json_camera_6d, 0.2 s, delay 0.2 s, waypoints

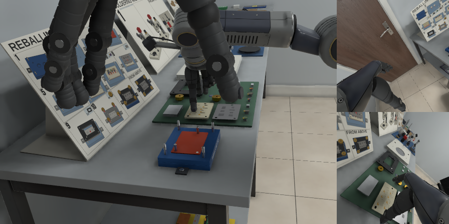R 78 -37 890, 10 91 41, 26 -42 87, 96, tips 15 -13 123, 24 104 125, 6 106 126, -10 41 66, -21 39 59. L -12 -21 262, 10 91 41, 95 3 -30, 96, tips 15 12 123, 21 -106 124, 4 -106 125, -13 -107 122, -28 -104 102. Base. Camera 390, -9 -91 -41
{"right": {"position": [0.078, -0.037, 0.890], "rotation": [-0.959, -0.023, 0.281, 0.264, -0.420, 0.868], "gripper": 0.096, "thumb": [0.015, -0.013, 0.123], "index": [0.024, 0.104, 0.125], "middle": [0.006, 0.106, 0.126], "ring": [-0.010, 0.041, 0.066], "little": [-0.021, 0.039, 0.059]}, "left": {"position": [-0.012, -0.021, 0.262], "rotation": [0.286, -0.418, 0.862, 0.953, 0.034, -0.300], "gripper": 0.096, "thumb": [0.015, 0.012, 0.123], "index": [0.021, -0.106, 0.124], "middle": [0.004, -0.106, 0.125], "ring": [-0.013, -0.107, 0.122], "little": [-0.028, -0.104, 0.102]}, "base": [0.000, 0.000, 0.000]}

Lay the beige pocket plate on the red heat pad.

{"right": {"position": [0.079, -0.028, 0.892], "rotation": [-0.960, -0.026, 0.280, 0.264, -0.423, 0.867], "gripper": 0.096, "thumb": [0.015, -0.012, 0.123], "index": [0.024, 0.106, 0.125], "middle": [0.006, 0.105, 0.126], "ring": [-0.010, 0.041, 0.065], "little": [-0.021, 0.038, 0.058]}, "left": {"position": [-0.012, -0.020, 0.262], "rotation": [0.285, -0.419, 0.862, 0.954, 0.034, -0.299], "gripper": 0.096, "thumb": [0.015, 0.012, 0.123], "index": [0.021, -0.106, 0.124], "middle": [0.004, -0.106, 0.125], "ring": [-0.013, -0.107, 0.122], "little": [-0.028, -0.104, 0.102]}, "base": [0.001, 0.001, 0.000]}
